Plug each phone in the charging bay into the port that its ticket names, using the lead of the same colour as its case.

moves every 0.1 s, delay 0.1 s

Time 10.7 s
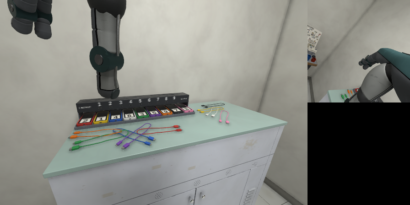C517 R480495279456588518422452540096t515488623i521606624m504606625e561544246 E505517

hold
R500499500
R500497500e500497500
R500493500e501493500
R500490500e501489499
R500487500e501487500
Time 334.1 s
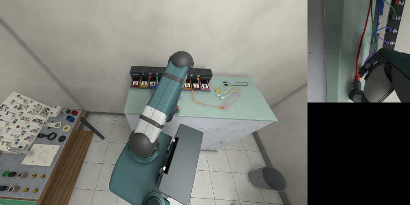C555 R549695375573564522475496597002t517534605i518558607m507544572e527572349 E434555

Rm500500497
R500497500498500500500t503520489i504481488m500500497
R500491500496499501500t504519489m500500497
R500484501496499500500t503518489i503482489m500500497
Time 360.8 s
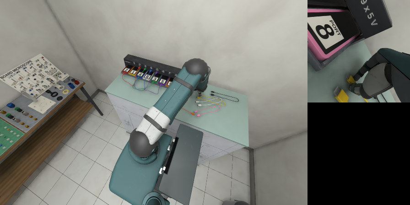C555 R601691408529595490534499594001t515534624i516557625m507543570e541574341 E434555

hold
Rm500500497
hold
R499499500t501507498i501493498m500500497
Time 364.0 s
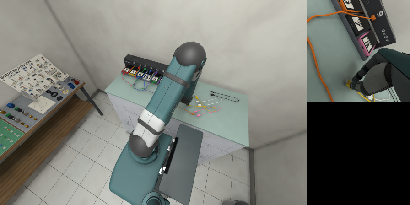C555 R569685381529595492530499596000t515537624i516554626m506543572e528552331 E434555

R511479496500503500500i498513500
R514480496500503500500i499506499
R513484496500503500500
R507491498
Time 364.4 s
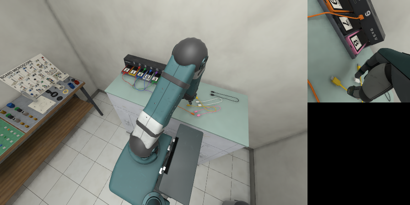C555 R574677379529595491533499594013t515527624i515566625m506543575e526548325 E434555

Ri500501500
hold
hold
Ri500501500
Rt500493502i499509502
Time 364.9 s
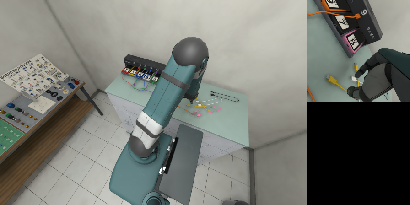C555 R574676379529595491534499594014t515526624i515567625m506543575e526547325 E434555

Rt500480502i499523502
Rt500470500i500532499
Rt500470497i501527496
hold
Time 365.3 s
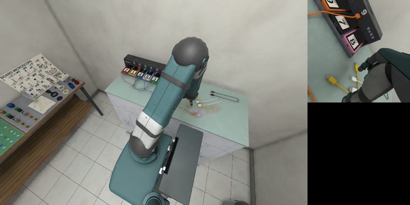C555 R574676379529595491534499594059t515497625i515600626m506543575e526547325 E434555

hold
hold
hold
R496499501499505507500t501504501i500499500
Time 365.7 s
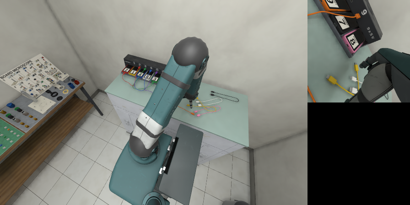C555 R574676379529595491534499594069t515489623i515601625m506543575e526547325 E434555

R490499502498511514500t501515501i500489500
R485498503497516520500t500515500
R482498504495520523500t500512496i500493498
R480497505493523524500t500509490i500491487
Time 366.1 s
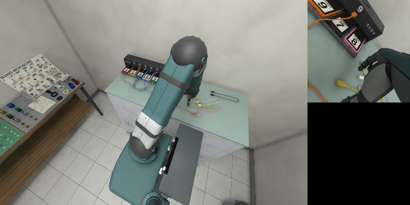C555 R568676380500599483552514584047t515505623i515589625m506543575e524546325 E434555

R479497505492525522500t500511484i500489482
R479497505490525521500t501510486i501491485
R479498505488526519500t501512492i501491494
R479498506487527517500t500503499i500501500
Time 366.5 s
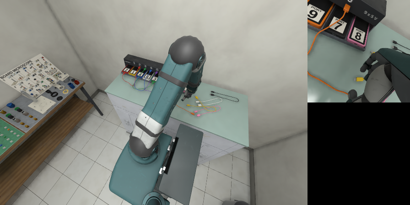C555 R557674382462590477570544557026t517518607i516575608m506543575e524548328 E434555

R479498505485527515500t500503499i501497499m500500498
R478497505483526513500t500502499i501495499m500500499
R478497505482526511500t500503499m500500501
R478497505480526509500m500500501
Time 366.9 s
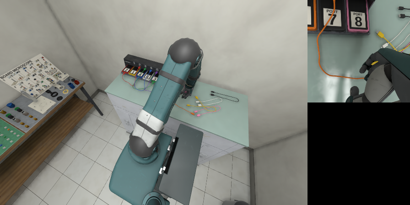C555 R547673384437574478573566514020t517522606i517570607m506543574e524553334 E434555

R478497505478526506500t500502500
R477496505477525504500t500499500
R478496505476524501500t500501499i500497499m500500499
R478496504474523499500t501501500i500500501m500501500
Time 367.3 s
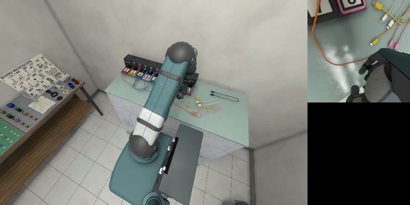C555 R537671386425564481566567465018t516523606i517569607m506543574e523560342 E434555

R478497504473521497500t500502500i500499500m500500499
R478497505473519494500i500501500m500500501
R478496506472517491500i500501500
R478496506472515489500
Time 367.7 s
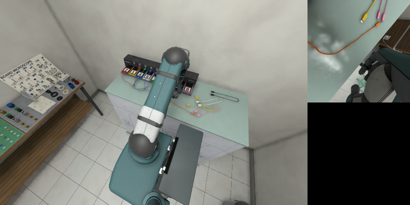C555 R527669388425563478554539425016t517525606i517569607m506544574e520571352 E434555

R479497505472513488500
R484498504477509489500
R489499503484506491500
R495499500491503495500
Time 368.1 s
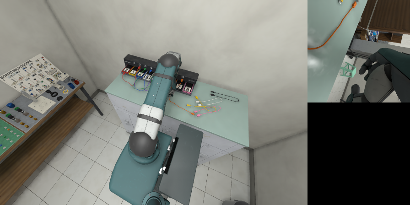C555 R520668390432566467545503411016t517525606i517569608m506544575e516582359 E434555

R498500499
hold
R501500500
hold
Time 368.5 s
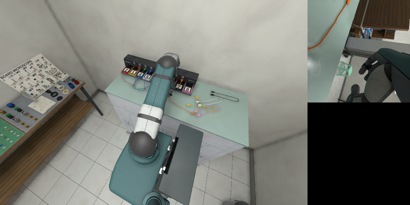C555 R519668390433566466545499411016t517525606i517569608m506544575e515584360 E434555

hold
hold
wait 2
B495500500
B483500499
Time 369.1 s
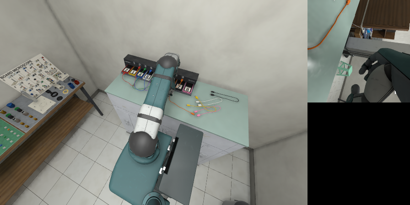C555 R520668390433566466545499411016t517525606i517569608m506544575e516584360 E434555

R502500499 B468500498
B459500498
B461500498
B472500498
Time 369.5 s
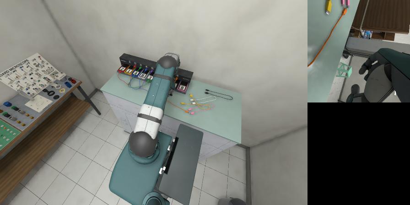C555 R519668390432565466545500410016t517525606i517569608m506544575e514584361 E434555

B488500497
B500500489
B507500473
R500500500 B509500455
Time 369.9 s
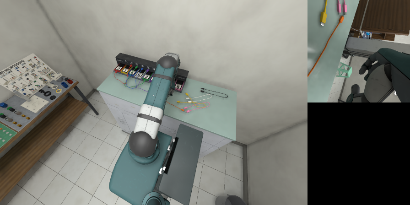C555 R520668390433565466545500411016t517525606i517569608m506544575e516584360 E434555

B510500442
R502500500 B511499434
B512499432
R500500500500500500500 B511499437
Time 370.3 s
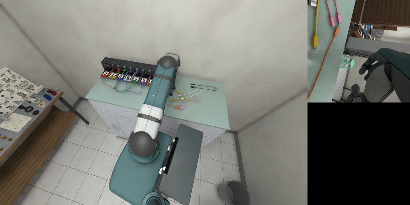C555 R520668390432565466544500410016t517525606i517569608m506544575e516584360 E434555

B510500446
B507500458
B504500474
hold
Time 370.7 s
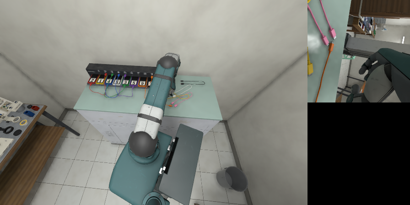C555 R520668390432565466544500410016t517525606i517569608m506544575e516584360 E434555

R499499500
R498500500
hold
hold
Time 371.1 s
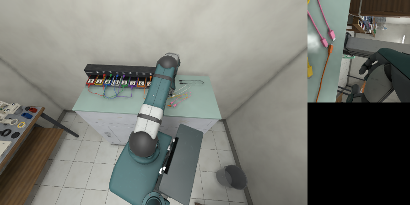C555 R520668390432565466545500410016t517525606i517569608m506544575e516584360 E434555

hold
R501524509
R502543517500499500500
R502535514
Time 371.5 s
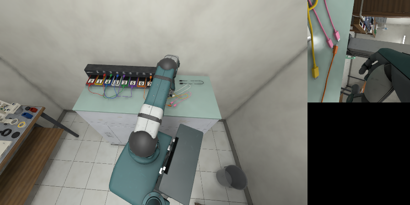C555 R520677394433565465545500411016t517525606i517569608m506544575e516594364 E434555

R502514506
hold
hold
R500515500
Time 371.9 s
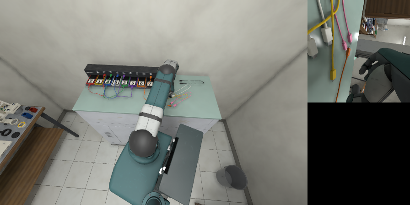C555 R520680395433565466545500411016t517525606i517569608m506544575e516598365 E434555

R500529500
R500529499
R500522499
R500518500499501499500
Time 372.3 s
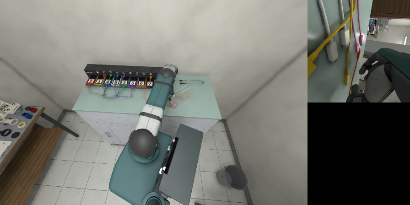C555 R520691395433565465545500411016t517525606i517569608m506544575e517606365 E434555

R500516501497501499500
R500510501
R500503500499500500500
Rt502504501i500495500
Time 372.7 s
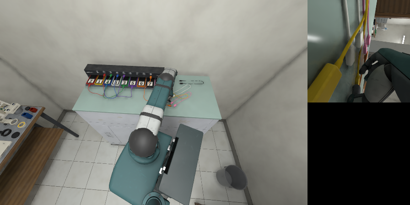C555 R520695395433565464545497411016t515525606i517569607m506544575e517613366 E434555

hold
hold
Ri501495500
Rt502502500
Rt502502500i501495500
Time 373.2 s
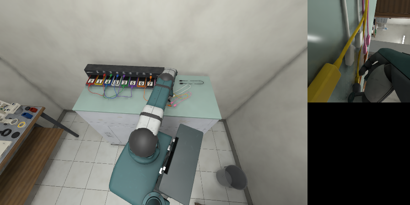C555 R520695395433565464545496411010t516529606i518564608m506544575e517613366 E434555

Rt501497500i500495500
hold
Ri501495500
R500503500500500500500
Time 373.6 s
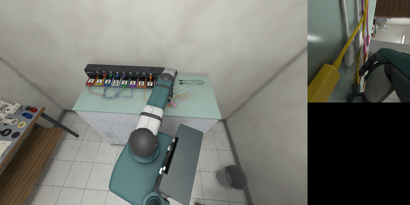C555 R520695395433565464544496411010t516527606i518562608m506544575e517613366 E434555

Ri501495500
Ri501495500
hold
Ri501495500
Rt501503499i501496498m500500499
Rt502512496i502489494m500500497
Rt502519492i503483489
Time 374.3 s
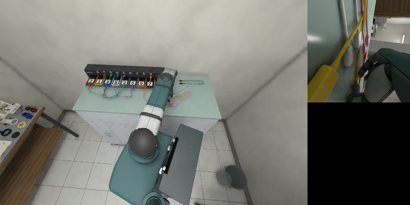C555 R520695395433565464544496410007t517528605i519558607m506544574e517613366 E434555

Rt503518492i504484490m500500497
R500501500t503519491i503483490m500500497
R500497500502499501500i503482489m500500497
R500492499504499501500i504481488m500500497
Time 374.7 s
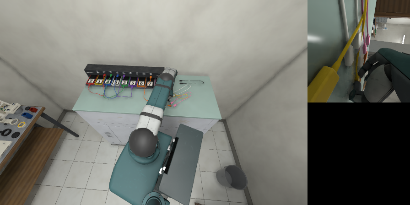C555 R520694395433565464544497410002t517533606i519556607m506544570e517611366 E434555

R500485498t503516489i504482488m500500497
R500480499t502512492i503486491m500500497
R500479500t501508494i502490494m500500497
R499481500t500507495i502491495m500500497
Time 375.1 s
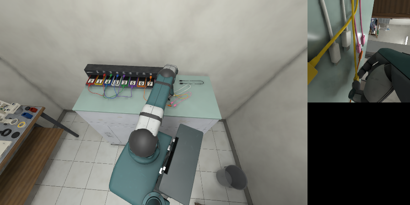C555 R520688395433566466545500411002t518533607i519556608m506544566e517602365 E434555

R499488500m500500497
R500495500m500501498
hold
hold
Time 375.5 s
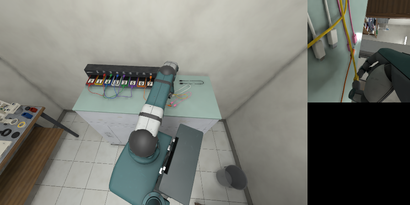C555 R520684395433566466545500411002t518533607i519556608m506544563e517600365 E434555

R500500500507496505500
R500499499515491510500
R500498499522486514500t500508494i501490494
R500499499527481516500t501510493i502488492
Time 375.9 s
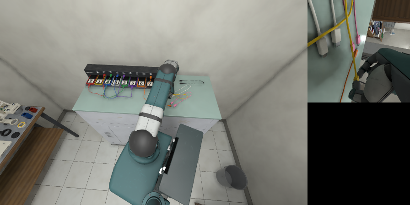C555 R520684395429563469552517416002t518533607i519556608m506545563e517591362 E434555

R500499500528478515500t501512492i503486491
R500498501528476513500t501514490i503484489
R500498501527474511500t501516489i504483488
R500498500526472509500t502518487i504481486
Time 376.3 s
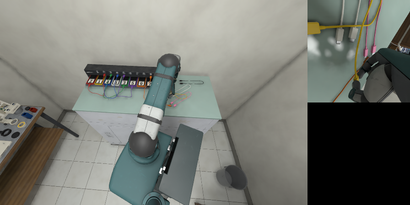C555 R521683395426560469566558452002t518533607i519556608m506545563e516575356 E434555

R500499501526471506500
R500500501525470504500
R499500501524469502500
R499500501523468499500
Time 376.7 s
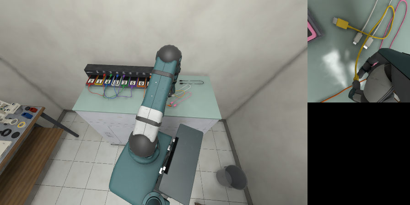C555 R521683395436566462569572507002t518533607i519556608m506545563e514563349 E434555

R500500501522468497500
R500500501520467495500
R500500501519467493500
R499500501519467491500
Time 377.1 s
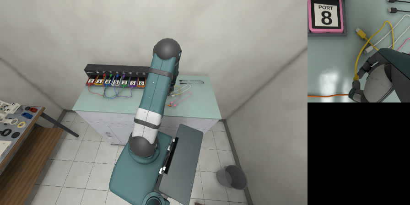C555 R522684395459581459556558559002t518533607i519556608m506545563e511555343 E434555

R499500501518467488500
R499500501517468486500
R499500500517469485500
R498500500516469482500
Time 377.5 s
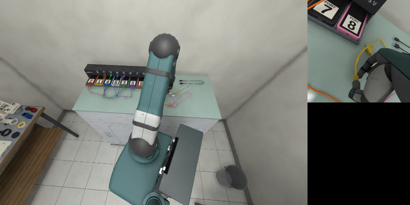C555 R523685396493595470526530592002t518533607i519556608m506545563e508550339 E434555

R498500500515470480500
R498500500515471479500
R498500500515472477500t500516488i504482487
R499500500514473475500t499512491i503485490
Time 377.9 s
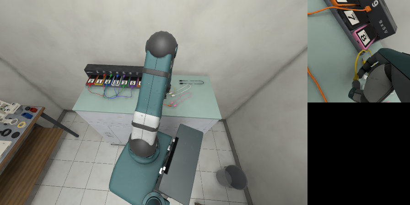C555 R524684397530595497488507599002t519533607i519556608m506545563e506550339 E434555

R499501500514475473500t500514489i504483488
R498501500514477473500t500516488i504482487
R498501499511483477500t500517487i504481486
R501499500508488482500
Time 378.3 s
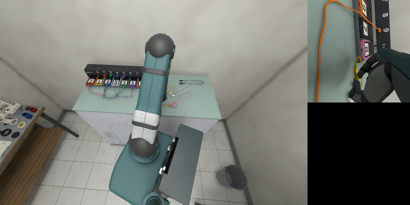C555 R524684398559575530455499589002t518534607i519556608m506545563e506555345 E434555

R509491501507494487500t500516488i504482487
R518481502507499490500t500514490i503484489
R527471503507502490500t499510493i502487492m500501499
R533465504508502488500t499506494i502490494
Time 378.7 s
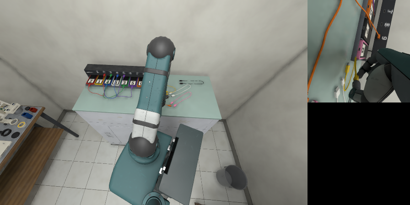C555 R530678399569559541449499586002t518534607i519556608m506545563e508555343 E434555

R536463504508503487500t499506495
R537462504508503486500t500508494i500489493
R537462504508503486500t500510493i500487491m500500501
R537462504508504485500t501512492i501485490
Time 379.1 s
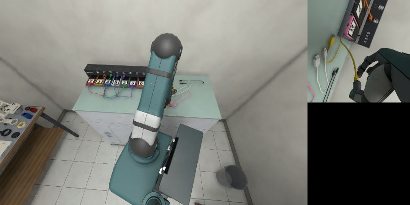C555 R545661401580540544452499588002t516534606i520556608m506546562e512549336 E434555

R537462504507504485500t502513491i502483488
R536461504507504484500t502515489i502481486
R532459503507504484500t503516489
R527456503507503483500t503514490i503482487
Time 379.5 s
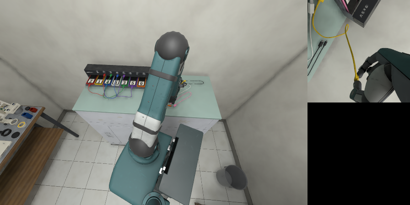C555 R560644403589517542457500590002t516534606i520557608m506546563e514546331 E434555

R521453502507503483500
R516451501507503483500
R514449500507503483500t502511492i503485489m500500499
R513450501507503483500t501507495i502488493
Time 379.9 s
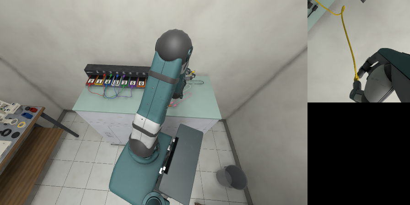C555 R568622404592490539461501592002t517534607i519557608m506546563e513542324 E434555

R511453502507503485500t501505495i502490493
R510457501506503486500t501508494i503488492
R508462500505503489500t501507495
R505467500504502491500t500506496i502490494
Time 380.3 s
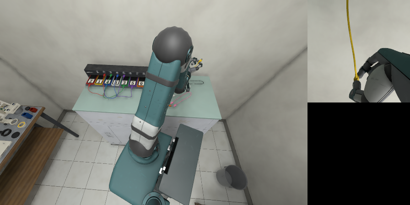C555 R573602404589468533465501594003t517534607i518557608m506546562e511539319 E434555

R502473500502502494500t500506495m500500501
R501476501502501495500
R501479500502501496500
R500479500501501496500
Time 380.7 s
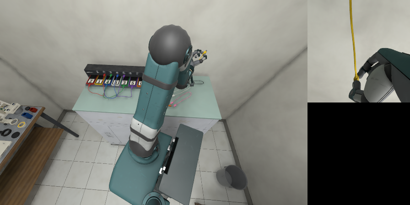C555 R574590404586459530467500595003t517533607i518557608m506546563e509536315 E434555

R500480500501501497500
R500479500501501497500
R500479500501501497500
R500479500501501497500
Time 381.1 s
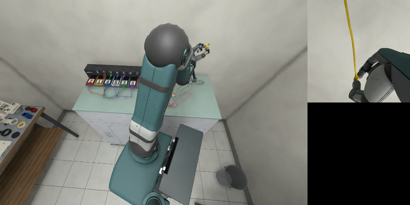C555 R574581404584454528469500595003t517533607i518557608m506546563e507534311 E434555

R500480500501501497500
R499479500501501497500
R499479500501501497500
R500480500501501497500
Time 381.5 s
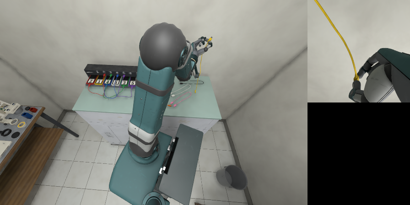C555 R574572404583450526470500595003t517533607i518557608m506546563e504533307 E434555

R500483500501501498500
R500488500501500499500
R500494500501500499500
R500498500
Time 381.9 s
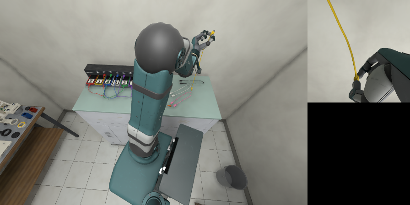C555 R574566404581447525470500596003t517533607i518557608m506546563e503532305 E434555

hold
hold
hold
hold
